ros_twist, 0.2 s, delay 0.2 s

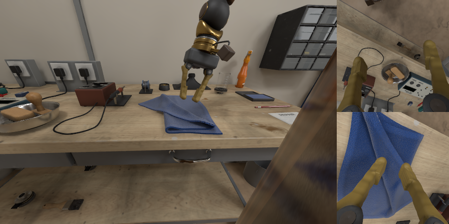R 323 -356 83, 4 29 -96, 64 73 25, 25. L 429 41 237, 0 1 -100, 0 100 1, 100. Camera 151 -68 193, 60 -66 -45, -74 -67 1

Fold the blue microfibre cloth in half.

right_twist: {linear: {x: 0.232, y: 0.014, z: 0.000}, angular: {x: -0.33, y: 0.01, z: 0.32}}
right_gripper: {position: 0.027}
left_twist: {linear: {x: 0.000, y: 0.000, z: 0.000}, angular: {x: 0.00, y: 0.00, z: 0.00}}
left_gripper: {position: 0.100}
